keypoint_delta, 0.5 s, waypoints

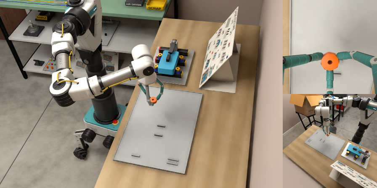R -61 1229 1125, 9 100 3, 76 -4 -65, 31, tips 0 -22 198, 19 11 199, -19 11 199. Base. Camera 1375, -7 72 69, 100 9 0

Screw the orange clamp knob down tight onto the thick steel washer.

R571488697495499471489500524t500514496i479489492m520488493 B500500500
